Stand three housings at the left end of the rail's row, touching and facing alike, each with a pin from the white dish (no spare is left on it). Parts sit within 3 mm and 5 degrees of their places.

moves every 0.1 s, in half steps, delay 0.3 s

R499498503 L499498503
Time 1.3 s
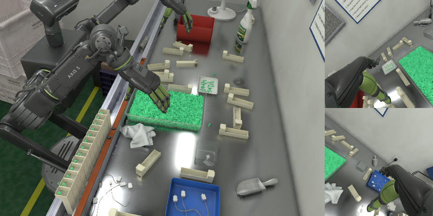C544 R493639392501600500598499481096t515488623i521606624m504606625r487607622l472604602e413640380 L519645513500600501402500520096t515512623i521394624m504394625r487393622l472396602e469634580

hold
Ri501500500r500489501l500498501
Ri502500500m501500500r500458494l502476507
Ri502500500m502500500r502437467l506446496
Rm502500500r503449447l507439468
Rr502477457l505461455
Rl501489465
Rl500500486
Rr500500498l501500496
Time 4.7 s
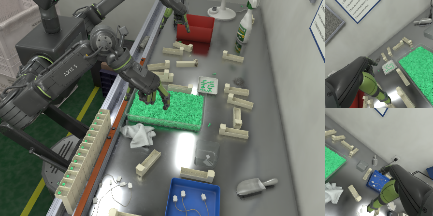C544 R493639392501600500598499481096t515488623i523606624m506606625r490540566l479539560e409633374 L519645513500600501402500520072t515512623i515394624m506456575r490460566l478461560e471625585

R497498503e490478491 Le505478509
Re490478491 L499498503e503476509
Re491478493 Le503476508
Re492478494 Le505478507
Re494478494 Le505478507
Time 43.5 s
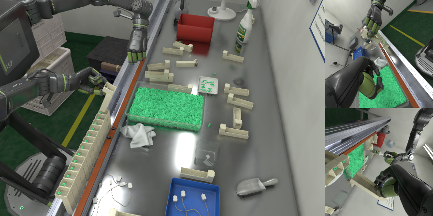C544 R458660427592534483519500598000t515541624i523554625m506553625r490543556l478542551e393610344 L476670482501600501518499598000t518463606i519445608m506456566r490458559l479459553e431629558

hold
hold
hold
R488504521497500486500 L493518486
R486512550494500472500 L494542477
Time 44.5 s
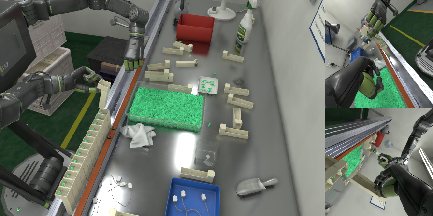C544 R453662435597516481519500598000t515541624i523554625m506553625r490543556l478542551e403619352 L473678476500600500518500598000t518463606i519445608m506456566r490458559l479459553e430632555

R492566501e490578501
R494560496e478576485
R496546495e478558485
R499524496e486530490 L500498500
hold
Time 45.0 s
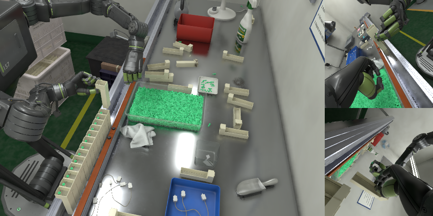C544 R449675446598495481519499598000t515541624i523554625m506553625r490543556l478542551e413641366 L472688472500600500519500598000t518463606i519445608m506456566r490458559l479459553e432636552

hold
hold
R497498499
hold
hold
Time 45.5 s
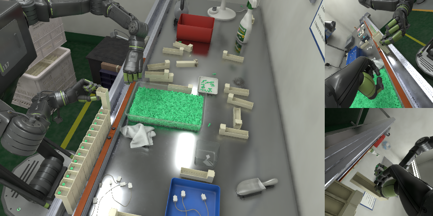C544 R449682446598495481519499598000t515541624i523554625m506553625r490543556l478542551e410649364 L472688472500600500519500598000t518463606i519445608m506456566r490458559l479459553e432636552

L499496498
hold
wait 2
R503510490497496499500e485510482
R505524483497492499500e473516467
R503536484497494499500e477522476 L497498497
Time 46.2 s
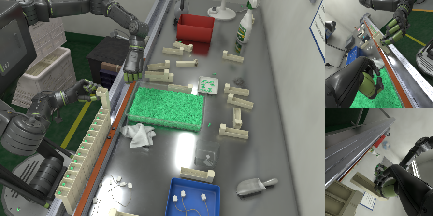C544 R449682446598496481519499598000t515541624i523554625m506553625r490543556l478542551e410649364 L473687472500600500519500598000t518463606i519445608m506456566r490458559l479459553e432636552

R499540492e481532488
R498542494500498500500e478540491
R497542497
R497538497
R497530497
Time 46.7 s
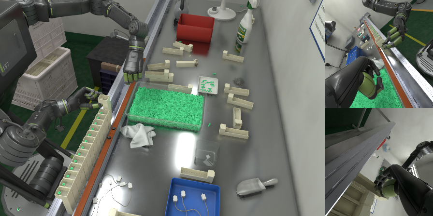C544 R451690443599494485515501599000t515541624i523554625m506553625r490543556l478542551e405655360 L472687471500600500519500598000t518463606i519445608m506456566r490458559l479459553e432636552

R497516499t500511496i499494498m500493497
hold
hold
R497498499
hold
